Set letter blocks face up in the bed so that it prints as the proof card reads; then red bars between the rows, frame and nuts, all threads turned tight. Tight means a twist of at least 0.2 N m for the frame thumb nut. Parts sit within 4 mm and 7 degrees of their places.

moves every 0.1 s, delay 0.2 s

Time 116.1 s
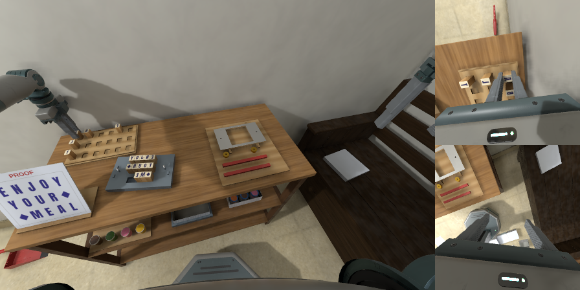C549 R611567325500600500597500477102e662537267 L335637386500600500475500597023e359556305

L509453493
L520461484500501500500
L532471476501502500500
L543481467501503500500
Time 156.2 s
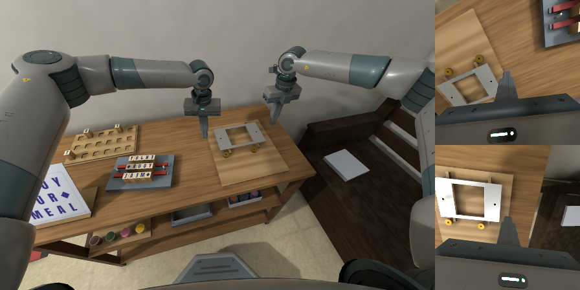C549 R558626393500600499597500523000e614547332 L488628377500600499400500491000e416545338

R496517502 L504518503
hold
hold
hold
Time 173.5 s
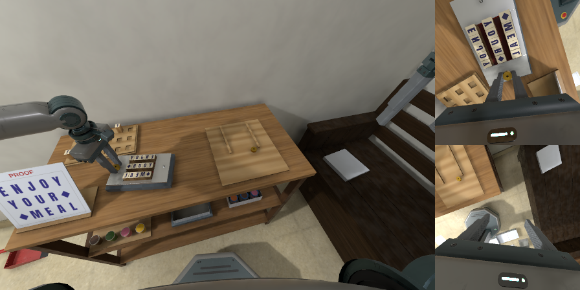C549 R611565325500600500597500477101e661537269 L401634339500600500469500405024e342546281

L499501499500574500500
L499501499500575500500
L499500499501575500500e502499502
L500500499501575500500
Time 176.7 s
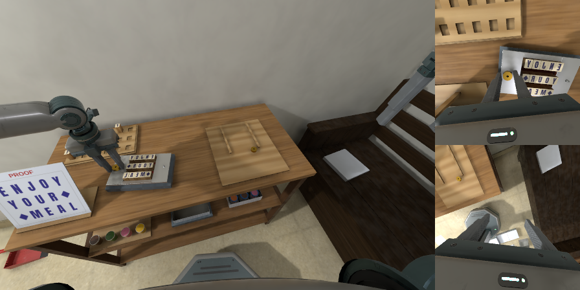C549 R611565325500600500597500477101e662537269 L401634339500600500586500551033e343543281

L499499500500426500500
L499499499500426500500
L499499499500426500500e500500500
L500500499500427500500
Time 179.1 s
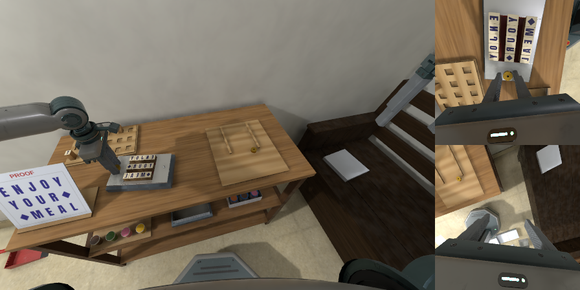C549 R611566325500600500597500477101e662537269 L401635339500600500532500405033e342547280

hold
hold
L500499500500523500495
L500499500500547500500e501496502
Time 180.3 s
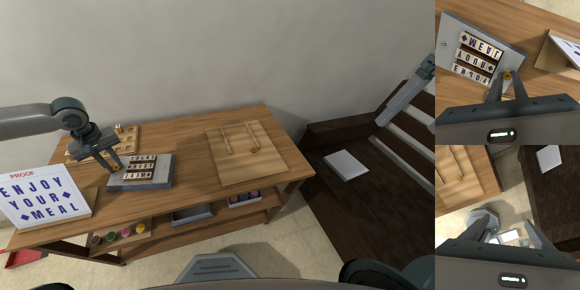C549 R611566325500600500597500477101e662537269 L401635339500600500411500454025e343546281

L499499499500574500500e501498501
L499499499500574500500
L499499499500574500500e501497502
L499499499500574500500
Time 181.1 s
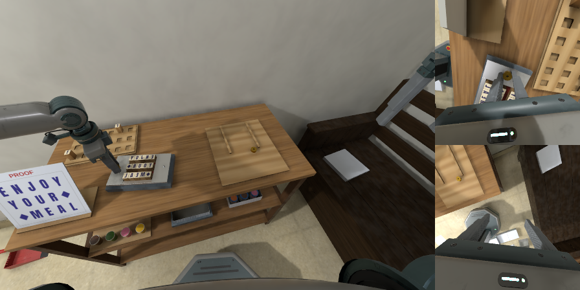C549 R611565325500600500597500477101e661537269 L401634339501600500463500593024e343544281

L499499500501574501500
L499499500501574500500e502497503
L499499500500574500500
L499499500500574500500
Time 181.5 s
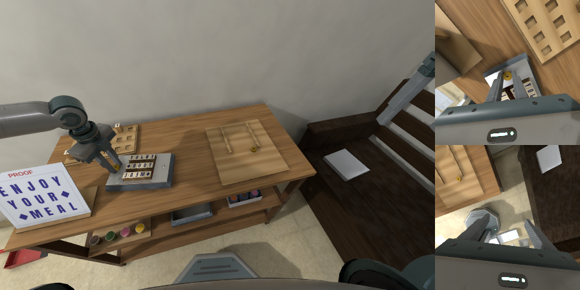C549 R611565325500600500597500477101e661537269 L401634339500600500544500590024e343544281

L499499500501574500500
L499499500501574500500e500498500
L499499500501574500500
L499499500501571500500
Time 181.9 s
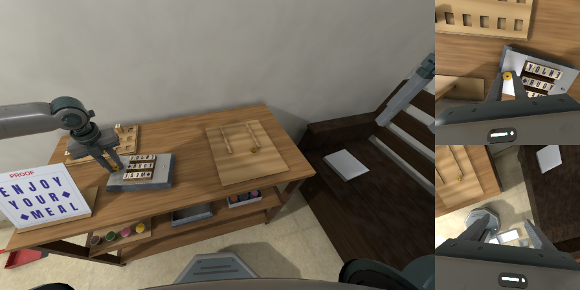C549 R611566325500600500597500477101e662537269 L401635339500600500596500528024e343544281

L499499500500559500500
L499499500500544500510e501498502
L499499500500527500509
hold
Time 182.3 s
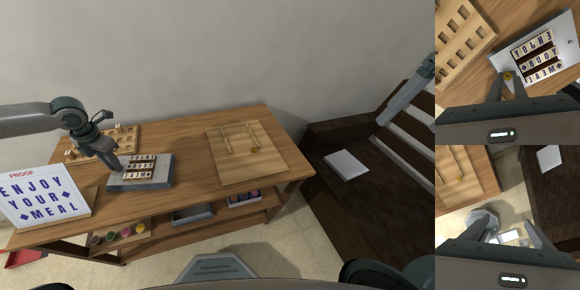C549 R611566325500600500597500477101e661537269 L401635339500600500591500459034e343544281

hold
L500500499501497500500
L500500499501477500500
L500500499500455500500
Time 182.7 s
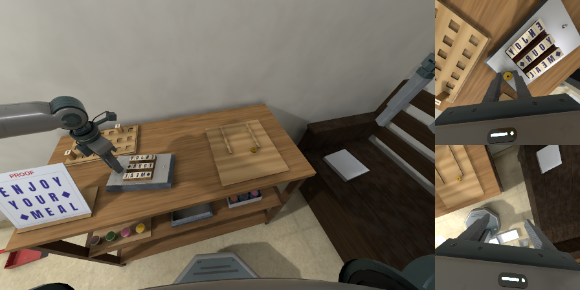C549 R611566325500600500597500477101e662537269 L401635339500600500586500450033e343543281

L500499499500438500500e501499502
L500499499500430500500
L500499499500427500500
L500499499500426500500
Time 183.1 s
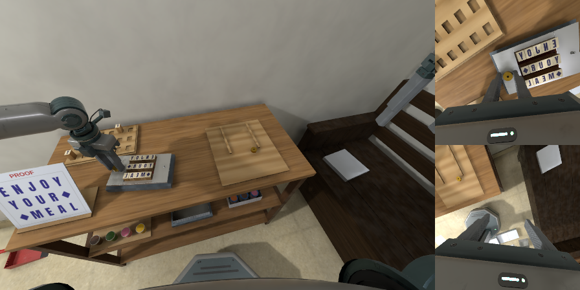C549 R611566325500600500597500477101e662537269 L401635339500600500600500506033e343543281

L500499499500426500500e501501502
L500499499500426500500
L500499499500426500500
L500500499500426500500e501500502
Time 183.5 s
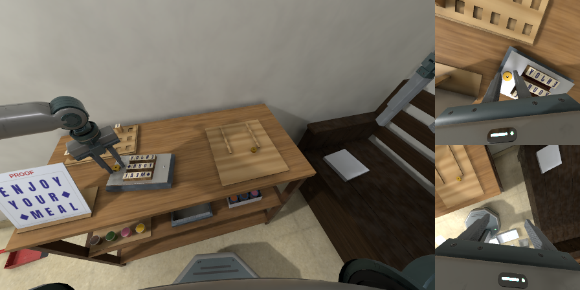C549 R611566325500600500597500477101e662537269 L401635339500600500563500578033e343544281

L499500499500427500500
L499499499500427500500
L499499499500426500500e499501499
L500499499500426500500
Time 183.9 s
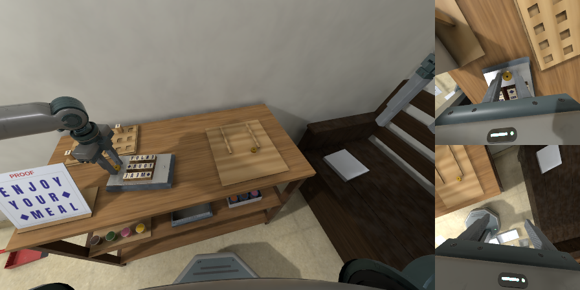C549 R611566325500600500597500477101e662537269 L401635339500600500485500599033e343545281

L500499499500426500500
L500499499500426500500e501500502
L500500499500426500500
L500499499500426500500
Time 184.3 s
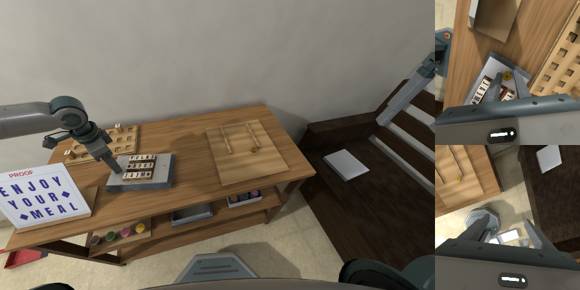C549 R611565325500600500597500477101e662537269 L401634339500600500416500555033e343545281

L500499499500427500500e501501502
L500499499500426500500
L500500499500426500500
L500500499500426500500e499501499
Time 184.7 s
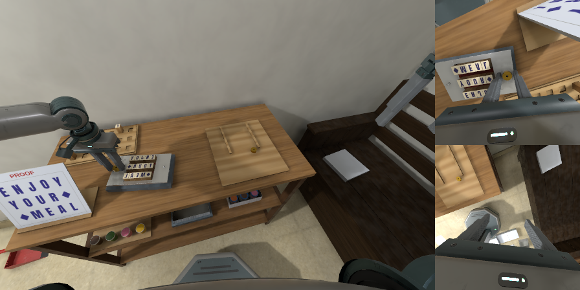C549 R611566325500600500597500477101e662537269 L401635339500600500403500475033e343546281

Re499500502 L500499499501426500500
L500499499501427500500
L500498499500427500500
L499500499500429499500
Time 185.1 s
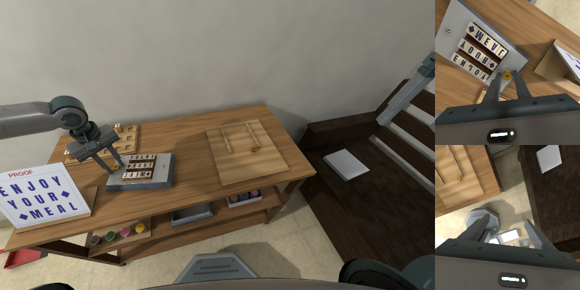C549 R611565325500600500597500477101e661536269 L401634339500600500453500412033e343545281

L499500499500441499500
L500500499500457500500
L500499499500475500500
hold
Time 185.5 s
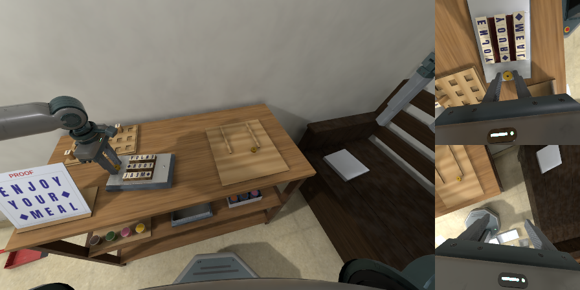C549 R611565325500600500597500477101e662537269 L401634339500600500521500402033e342547280

hold
L500499499501499500488
hold
hold
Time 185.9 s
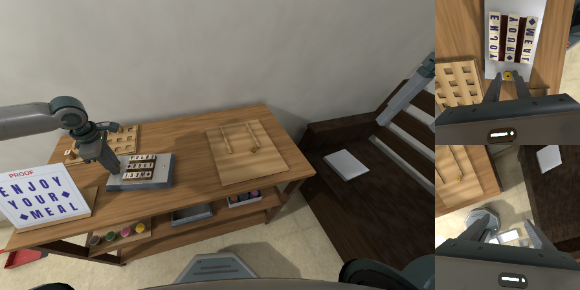C549 R611565325500600500597500477101e662537269 L401634339500600500531500405032e342547280

hold
hold
L500499500500500500495
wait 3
L500499500500524500500e501497502
L500500500500547500500
L500500500500564500500e500496501
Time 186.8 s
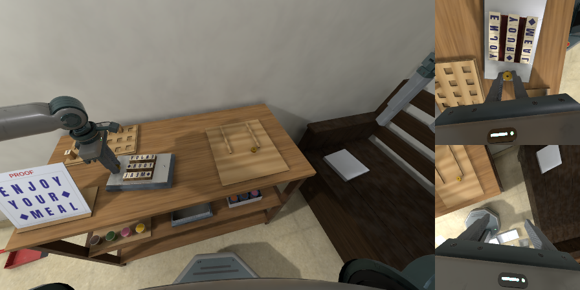C549 R611565325500600500597500477101e662537269 L401634339500600500526500403025e342547281

L500500500500571500500
L500500499500573500500
L500500499500574500500e501497502
L500500499500575500500
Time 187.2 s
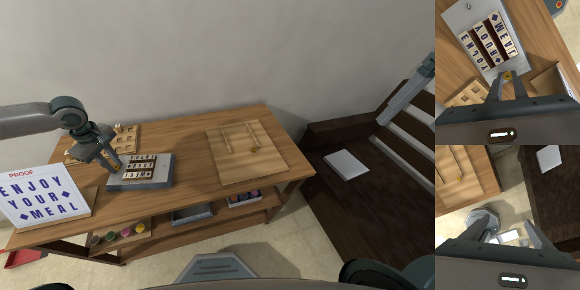C549 R611565325500600500597500477101e661536269 L401634339500600500453500412025e343546281

L500500499500574500500
L499500499500574500500e502498503
L499500499500574500500
L499500499500574500500
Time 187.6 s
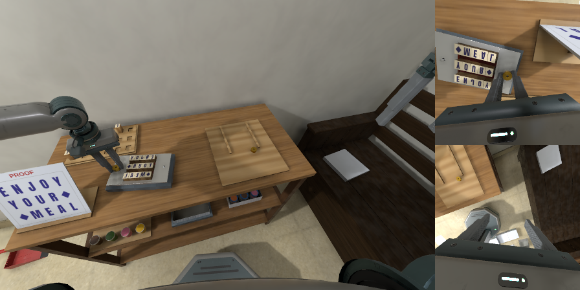C549 R611565325500600500597500477101e662537269 L401634339500600500403500476025e343545281

L499500499501574500500e501498501
L499500499501574500500
L499500499500574500500
L499500499500574501500
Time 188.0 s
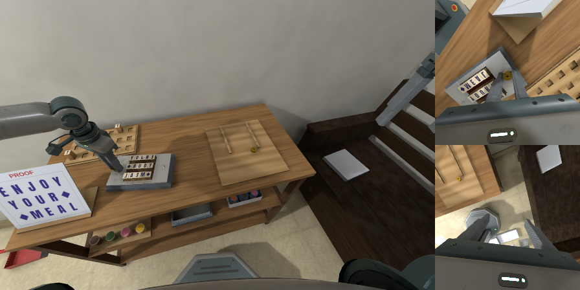C549 R611565325500600500597500477101e661537269 L401634339500600500417500556025e343545281

L499500499500574501500e502498504
L499500499501574500500
L499500500501574500500
L499500500500574500500e501498502
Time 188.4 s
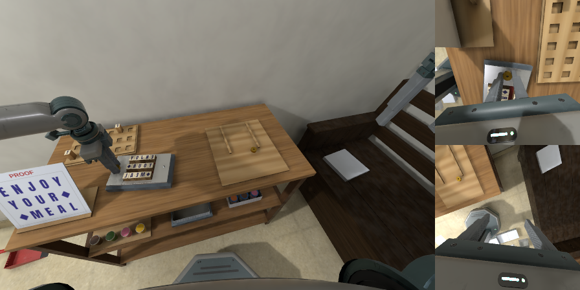C549 R611566325500600500597500477101e661537269 L401635339500600500485500599025e343545281

L499500500500574500500
L499500499500574500500
L499500499501573500500e502497502
L499500499501573500500
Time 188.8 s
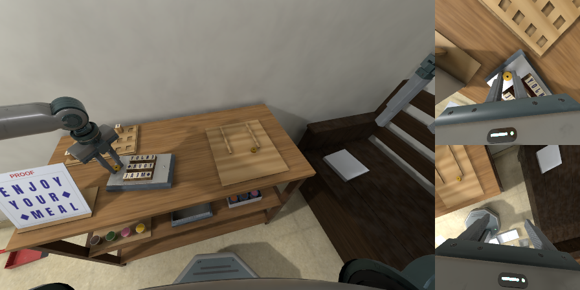C549 R611566325500600500597500477101e661537269 L401635339500600500564500577024e343544281

L499500499501574500500
L499500499500574500500
L499500499500571500500e501497502
L499500499500558500500
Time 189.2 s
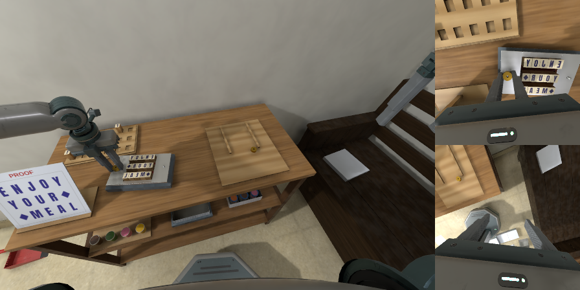C549 R611565325500600500597500477101e661536269 L401634339500600500600500505024e343543281

L499500499500543500510
L499500499500525500509
L500499499500508500500
L500499499500481500500
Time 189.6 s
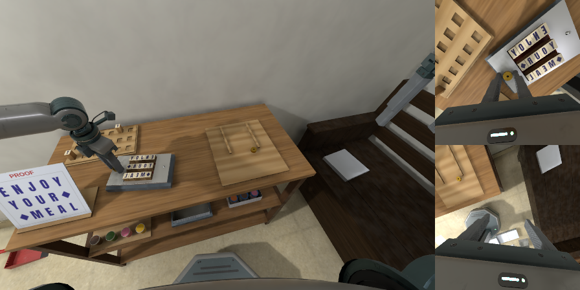C549 R611566325500600500597500477101e662537269 L401635339500600500588500452034e343543281

L500499499500456500500
L500499499500438500500e501501502
L500499500500430500500
L500499500500427500500
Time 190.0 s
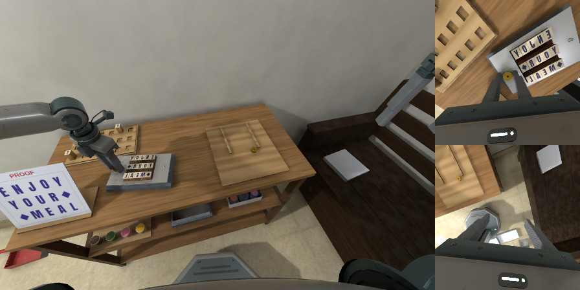C549 R611566325500600500597500477101e662537269 L401635339500600500599500486033e343544281

L500500499500427500500e500501500
L500500499500426500500
L500499499500426500500
L500498499500426500500e501500502
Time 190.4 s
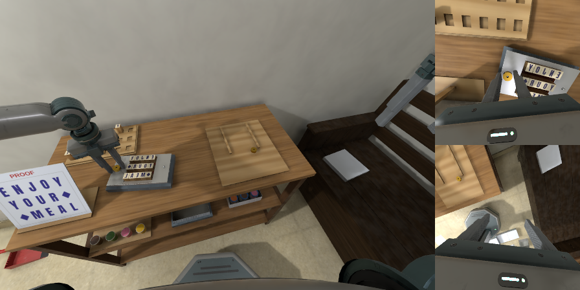C549 R611565325500600500597500477101e662536269 L401635339500600500578500563033e343544281

L500499499500426500500
L499500499500426500500
L499500499500426500500e502501503
L499500499500427500500
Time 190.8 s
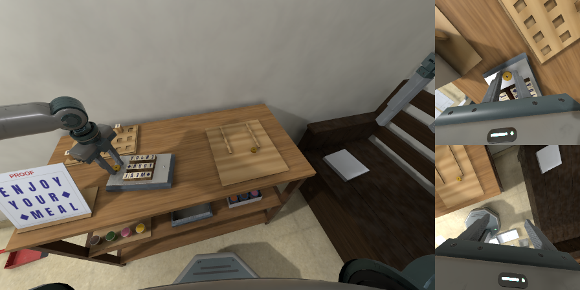C549 R611566325500600500597500477101e662537269 L401635339500600500505500600033e343545281

L500499499500427500500
L500499499500426500500e502501503
L500499499500426500500
L500499499500426500500
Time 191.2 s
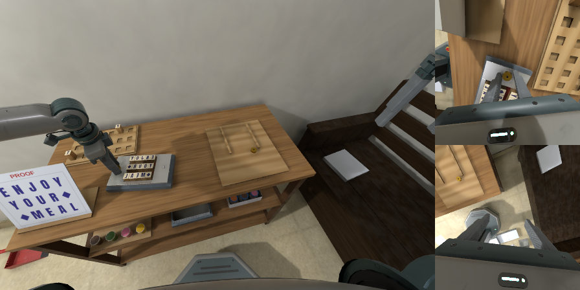C549 R611566325500600500597500477101e662537269 L401635339500600500430500571033e343546281

L500499499500426500500e501501502
L500499499500426500500
L500500499500426499500
L500500499500427499500e501502501
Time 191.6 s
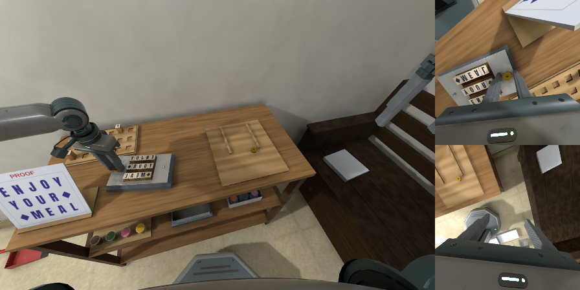C549 R611566325500600500597500477101e662537269 L401635339500600500400500496033e343546281

L500499499500427500500
L500499499500426500500
L500499499500426500500e501499502
L499500499500426500500
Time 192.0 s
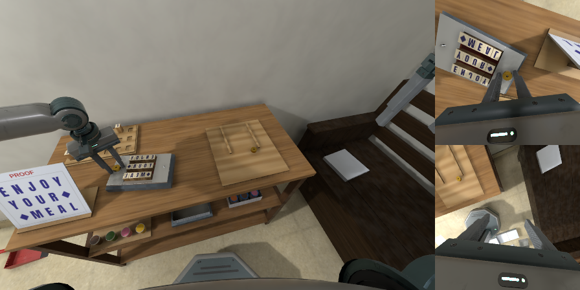C549 R611565325500600500597500477101e662537269 L401635339500600500436500423033e343546281

L499499499500429500500
L500499499500442500500
L500499499501458500500
L500499499501475500500
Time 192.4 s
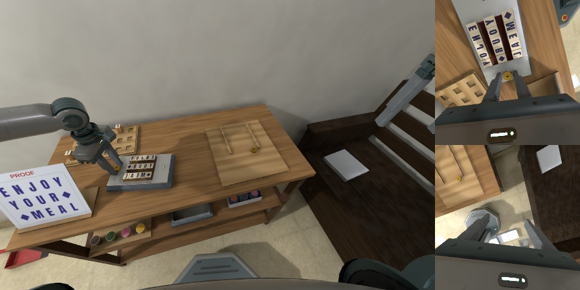C549 R611566325500600500597500477101e662537269 L401635339500600500509500400033e343547281

hold
hold
L500500499500499500488
hold
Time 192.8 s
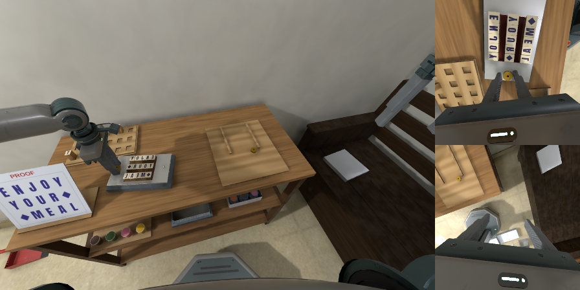C549 R611566325500600500597500477101e662537269 L401635339500600500531500405033e342548280

hold
hold
L500500500500500500495
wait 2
L500500500500523500500e501496502
L500500500500547500500
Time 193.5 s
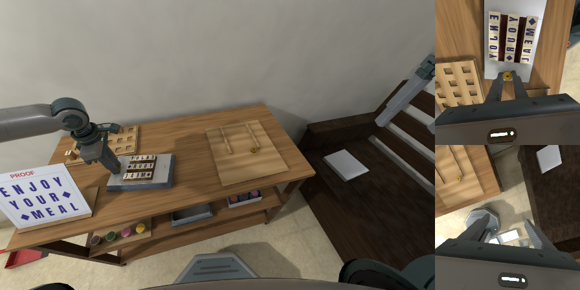C549 R611566325500600500597500477101e662537269 L401635339500600500531500405025e342548281

L500500500500565500500
L500500500500571500500
L500500499500573500500e500498500
L500500499500574500500
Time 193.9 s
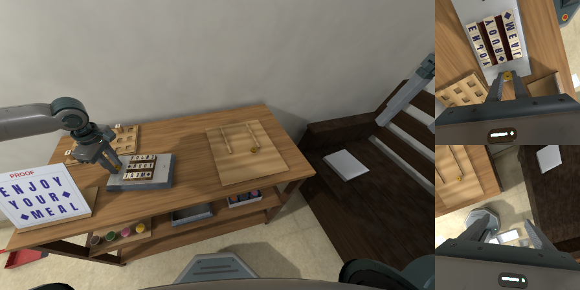C549 R611566325500600500597500477101e662537269 L401635339500600500472500404025e343547281

L500500499500574500500
L500500499500574500500e501497502
L500500499500574500500
L499500499500574500500
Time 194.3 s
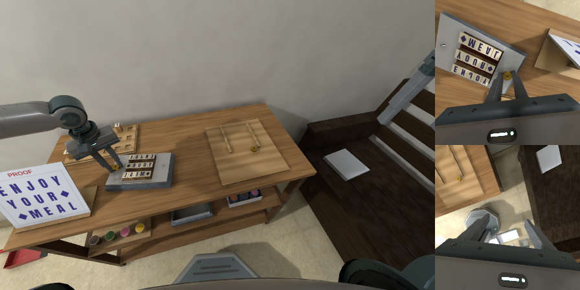C549 R611564325500600500597500477101e661536269 L401634339500600500410500456025e343545281

L499500499500574500500e502498503
L499500499500574500500
L499500499500574500500
L499500499500574500500e501497502
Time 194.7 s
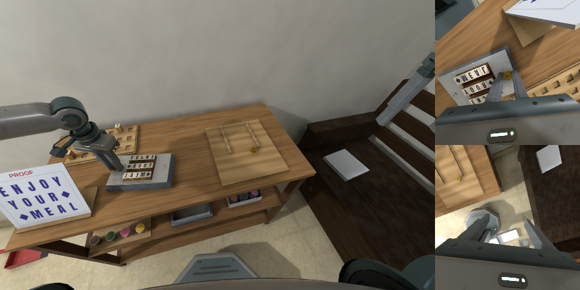C549 R611565325500600500597500477101e661537269 L401635339500600500407500537025e343545281

L499500499500574500500
L499500499501574500500
L499500499501574500500
L499500499501574500500e501498501
